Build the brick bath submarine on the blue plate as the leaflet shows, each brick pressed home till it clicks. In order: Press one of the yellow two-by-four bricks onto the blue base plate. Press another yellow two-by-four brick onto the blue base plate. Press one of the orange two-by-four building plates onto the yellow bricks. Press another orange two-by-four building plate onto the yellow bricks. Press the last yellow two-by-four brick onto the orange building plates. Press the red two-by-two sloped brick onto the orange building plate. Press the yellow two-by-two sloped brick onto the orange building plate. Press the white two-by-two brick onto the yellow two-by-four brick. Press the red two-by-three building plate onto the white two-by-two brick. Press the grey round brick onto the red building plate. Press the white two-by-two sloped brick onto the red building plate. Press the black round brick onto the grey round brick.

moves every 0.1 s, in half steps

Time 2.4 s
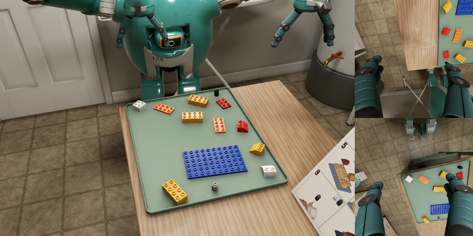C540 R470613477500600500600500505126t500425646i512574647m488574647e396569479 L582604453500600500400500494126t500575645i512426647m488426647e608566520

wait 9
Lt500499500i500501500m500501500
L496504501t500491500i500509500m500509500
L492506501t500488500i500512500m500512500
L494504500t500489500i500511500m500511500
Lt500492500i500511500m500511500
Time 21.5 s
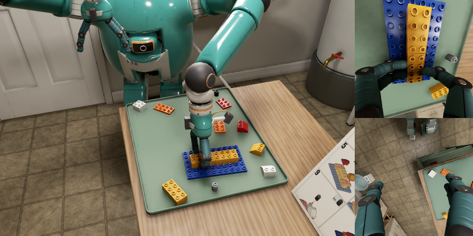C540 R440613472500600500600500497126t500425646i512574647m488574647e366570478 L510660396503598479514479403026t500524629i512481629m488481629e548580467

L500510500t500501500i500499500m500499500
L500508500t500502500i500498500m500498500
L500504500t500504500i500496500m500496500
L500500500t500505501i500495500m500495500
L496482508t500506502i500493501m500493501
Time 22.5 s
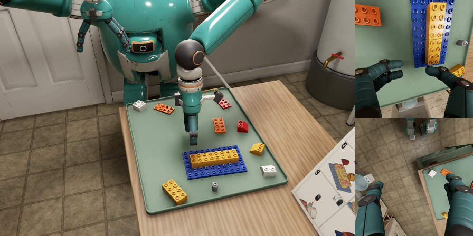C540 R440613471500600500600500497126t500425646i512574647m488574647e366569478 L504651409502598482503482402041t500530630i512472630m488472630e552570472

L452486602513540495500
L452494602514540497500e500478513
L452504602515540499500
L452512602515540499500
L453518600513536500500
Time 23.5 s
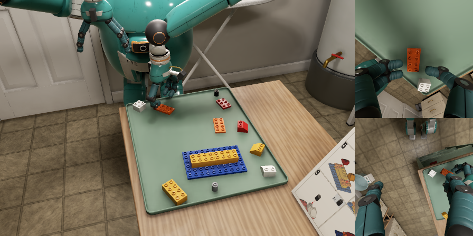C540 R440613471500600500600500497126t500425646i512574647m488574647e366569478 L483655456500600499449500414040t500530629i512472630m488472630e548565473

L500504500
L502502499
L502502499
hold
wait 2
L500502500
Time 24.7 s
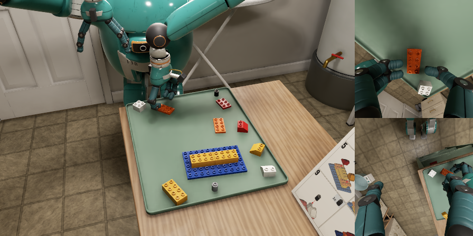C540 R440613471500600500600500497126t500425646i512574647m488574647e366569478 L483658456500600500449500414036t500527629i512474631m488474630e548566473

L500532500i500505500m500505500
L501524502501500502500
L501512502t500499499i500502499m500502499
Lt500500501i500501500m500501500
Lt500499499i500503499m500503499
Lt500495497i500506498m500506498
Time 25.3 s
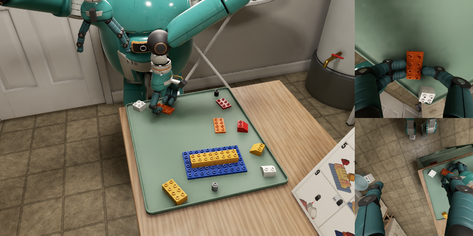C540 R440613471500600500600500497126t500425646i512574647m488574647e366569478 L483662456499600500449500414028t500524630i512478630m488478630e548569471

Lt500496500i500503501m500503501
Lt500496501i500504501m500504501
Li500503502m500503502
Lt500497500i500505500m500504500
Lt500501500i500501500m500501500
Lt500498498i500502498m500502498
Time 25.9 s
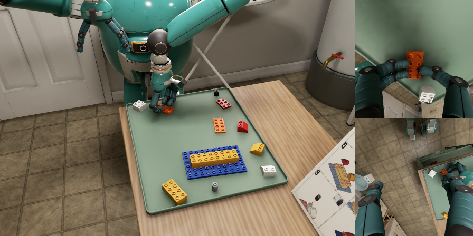C540 R440613471500600500600500497126t500425646i512574647m488574647e366569478 L483662456499600500449500414019t500519630i512484631m488484631e548569471

Lt500495497i500504497m500504497
Lt500493496i500506497m500506497
hold
L500490500t500492496i500507497
L501480496
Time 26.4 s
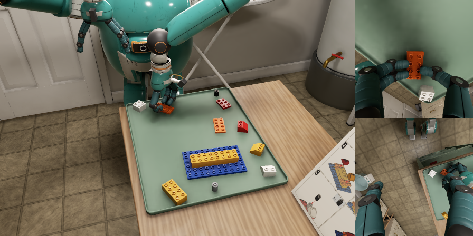C540 R440613471500600500600500497126t500425646i512574647m488574647e366569478 L483661456499600500449500414018t500519629i512484630m488484630e548569471

L509476478500504500500
L519478453499510498500
L532474423500528500500e516510503
L540466399500546500500e515512501
L545464388500554500500
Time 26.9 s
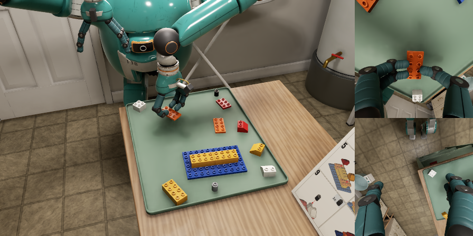C540 R440613471500600500600500497126t500425646i512574647m488574647e366569478 L490653437499600500429500429018t500519630i512484630m488484630e552570472

L546470386499558498500
L547480381499560498500
L547490381497560499500
L547500381498556501500
L545508388498550501500
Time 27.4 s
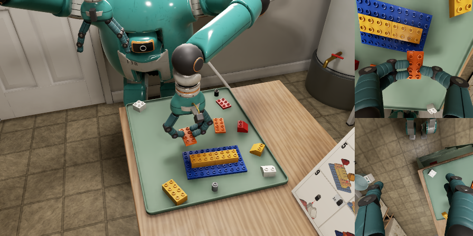C540 R440613471500600500600500497126t500425646i512574647m488574647e366569478 L502649406499600501403500474018t500519630i512484630m488484630e548580466

L535516413497534499500
L520520444497516499500
L509514471497506499500
L503508490
L500504500
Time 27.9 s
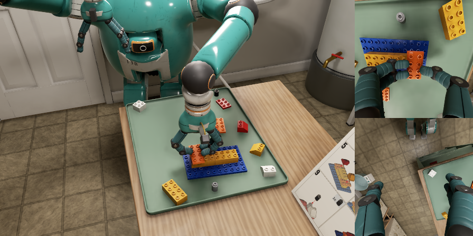C540 R440613471500600500600500497126t500425646i512574647m488574647e366569478 L507652395500600500401500486018t500519630i512484630m488484630e540587462

L498504501
hold
L500502500
L500502500
hold
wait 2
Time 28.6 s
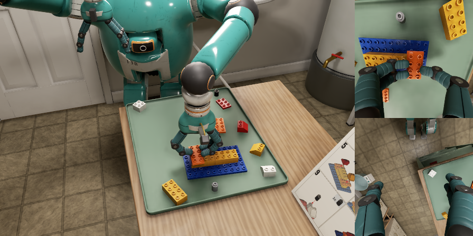C540 R440613471500600500600500497126t500425646i512574647m488574647e366569478 L506653395500600500401500486018t500519630i512484630m488484630e540587462

L502506499501500504500
L502510499503500509500
L502510499t500491495m500505499
L501508497
L500510500
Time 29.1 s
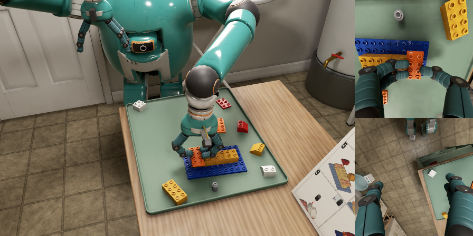C540 R440613471500600500600500497126t500425646i512574647m488574647e366569478 L507655395496600501401496486018t500519629i512484631m488484631e541589462

L500516500
L500522500
L500526500
L500522500
L502522499
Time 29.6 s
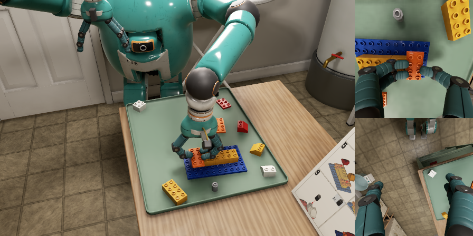C540 R440613471500600500600500497126t500425646i512574647m488574647e366569478 L506656395495600501401496486019t500519629i512483630m488483630e541590461

Lt500492497m500507498e497502499
hold
hold
L500520500
Lt500494498i500505499m500505499
L500514500t500498499i500502500m500502500
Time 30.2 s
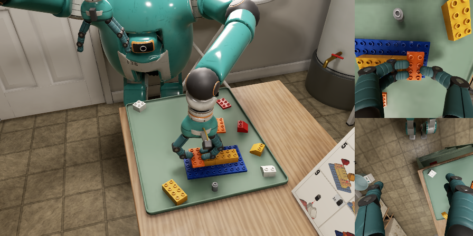C540 R440613471500600500600500497126t500425646i512574647m488574647e366570478 L507656395495600500401496486019t500520629i512484629m488484630e541589462

L500508500t500501500i500499500m500499500
L500504500t500502500i500498500m500498500
L500502500t500504500i500496500m500496500
L500498500
L501494502i500496501m500497501
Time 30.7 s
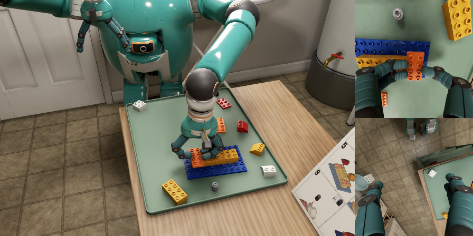C540 R440613471500600500600500497126t500425646i512574647m488574647e366570478 L507656395496600501401496486024t500523629i512481629m488481629e541589462

L503482509m500497501
L511470524
L528472554500502500500t500499501i500499501
L540484583499506498500i500499501
L548496599499508496500t500499500
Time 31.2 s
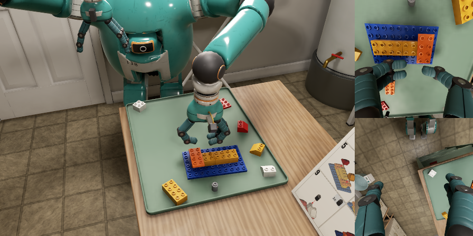C540 R440613471500600500600500497126t500425646i512574647m488574647e366570478 L512651406497600501401497488027t500523630i512479630m488479630e554582468

L549502601499510496500e586472563
L547508600501510496500
L542512593501510497500
L532518571
L521518546502504499500
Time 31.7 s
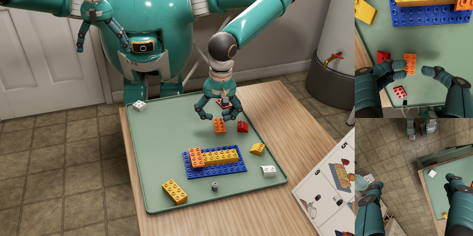C540 R440613471500600500600500497126t500425646i512574647m488574647e366569478 L524653431499600499400499496027t500523629i512479630m488479630e574578485

L509514520
L502508506
L500504500
L500504500
hold
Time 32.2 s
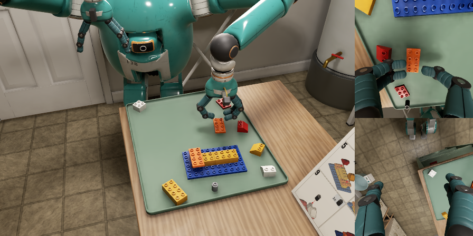C540 R440613471500600500600500497126t500425646i512574647m488574647e366569478 L525655433500600500400500497027t500523629i512479630m488479630e576579486

L500502500
hold
hold
hold
L500504506499500498500
L503510514
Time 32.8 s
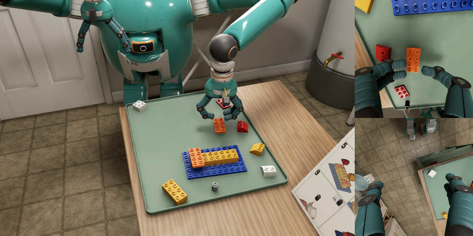C540 R440613471500600500600500497126t500425646i512574647m488574647e366569478 L525656434500600500400500497027t500523629i512479630m488479630e576579486

L502518512
L501524504
L500526500
L500522500
L500512500
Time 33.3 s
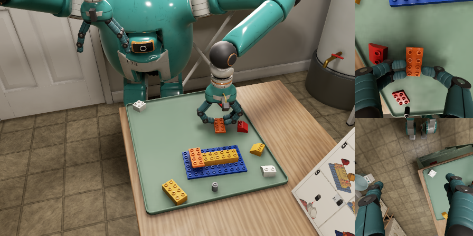C540 R440613471500600500600500497126t500425646i512574647m488574647e366569478 L526662435501600500400501497027t500523629i512479630m488479630e577581486

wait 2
Lt500496500i500504500m500504500
Lt500495500i500505500
Li500505500m500504500
Lt500497500i500505500m500504500
Lt500502500i500501500m500500501
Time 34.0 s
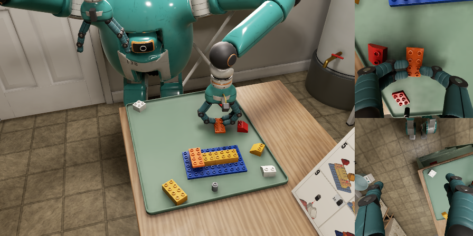C540 R440613471500600500600500497126t500425646i512574647m488574647e366569478 L526662435501600500400501497019t500519630i512483631m488482631e576581486

Lt500499498i500502498m500502499
Lt500496497i500504497m500504498
Lt500492496i500507497m500507497
hold
L500490500
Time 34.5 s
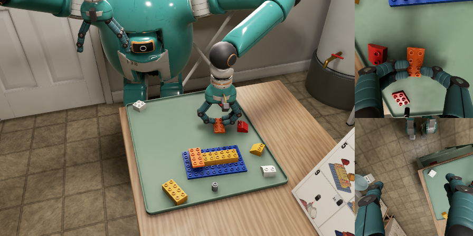C540 R440613471500600500600500497126t500425646i512574647m488574647e366569478 L526662435501600500400501497019t500519629i512484630m488483630e576581485

L501480497e497486503
L503472480
L503468456500496500500
L507460425500492500500
L511454400500490500500
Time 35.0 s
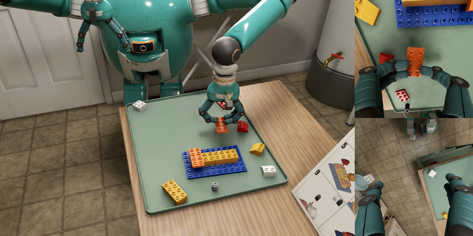C540 R440613471500600500600500497126t500425646i512574647m488574647e366569478 L527654426500600500400500494019t500520629i512484630m488483631e573579483

L513466387500488500500
L511486388500488500500
L509508414500492500500e441520453
L508518444
L505516473497498499500
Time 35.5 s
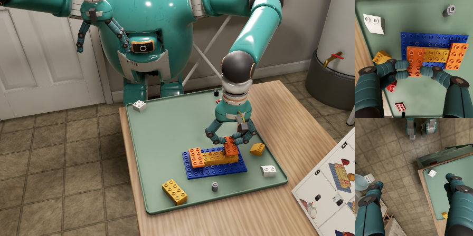C540 R440613471500600500600500497126t500425646i512574647m488574647e366569478 L529651402500600501401500486019t500520629i512484630m488483631e558583470

L501510491
L500504500
L500504500
hold
L500502500
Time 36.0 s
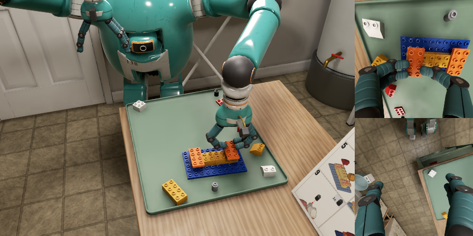C540 R440613471500600500600500497126t500425646i512574647m488574647e366569478 L529653400500600500401500485019t500520629i512484630m488483631e557584469

hold
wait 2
L502504499501496502500
L504510501501494504500
L504512501
L502510499
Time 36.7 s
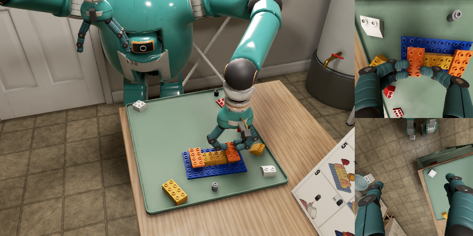C540 R440613471500600500600500497126t500425646i512574647m488574647e366569478 L530654400499600500401499483019t500520629i512484630m488483631e558585469

L500512500
L500520500
L500524500
L502530499
L502532499
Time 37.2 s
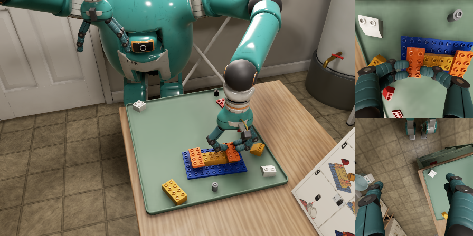C540 R440613471500600500600500497126t500425646i512574647m488574647e366569478 L530655400498600499402498483019t500520628i512483630m488483630e558586469

L502534499
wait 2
L502522499
L502514499
L502506499
L502502499
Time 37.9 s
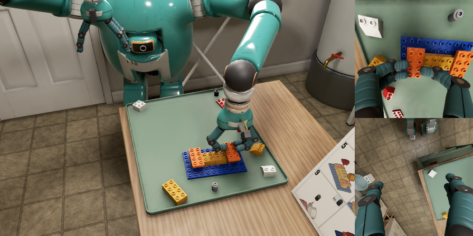C540 R440613471500600500600500497126t500425646i512574647m488574647e366569478 L530656400498600500402498483020t500520628i512483629m488483630e558586469

L500502500
L500502500
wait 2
L500500500
L502498499502500499500
hold
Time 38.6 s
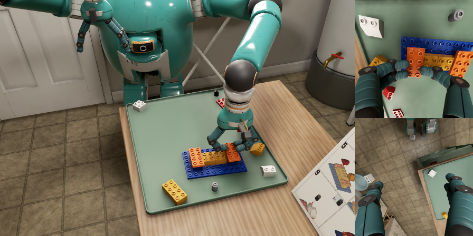C540 R440613471500600500600500497126t500425646i512574647m488574647e366569478 L530655400499600501402499483019t500520629i512484630m488483631e558586469

L499502498502498499500
L499504498
L499506498
L500514500
L500522500
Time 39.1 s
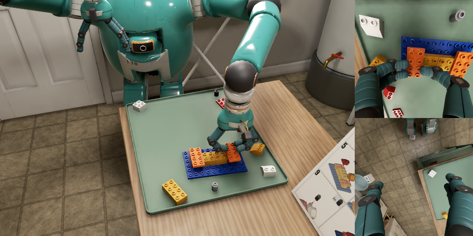C540 R440613471500600500600500497126t500425646i512574647m488574647e366569478 L530656400499600501402499482019t500519629i512484630m488483631e557586469

L500528500
L500528500
L500530500
L500532500
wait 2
L500522500t500496499i500504499m500504499
